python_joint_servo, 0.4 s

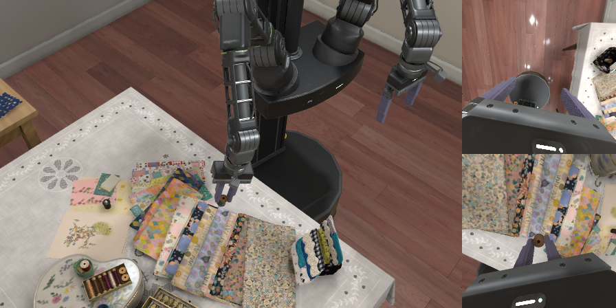R joints 47 12 3 117 -44 41 15, 309 -536 114, -11 -19 -98, -43 -88 22, 26. L joints -52 31 -21 88 -7 74 35, 462 -33 318, 0 0 -100, 0 -100 0, 110. Torso joints 561. Camera 992 -997 1295, -52 37 -77, 58 81 0
right.servo_j([0.821, 0.210, 0.060, 2.045, -0.759, 0.721, 0.256])
right.gripper.move(0.026)
left.servo_j([-0.905, 0.534, -0.372, 1.541, -0.114, 1.289, 0.606])
left.gripper.move(0.110)
torso.move(0.561)

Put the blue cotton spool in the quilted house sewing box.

right.servo_j([0.641, 0.280, 0.154, 2.039, -0.838, 0.846, 0.266])
right.gripper.move(0.024)
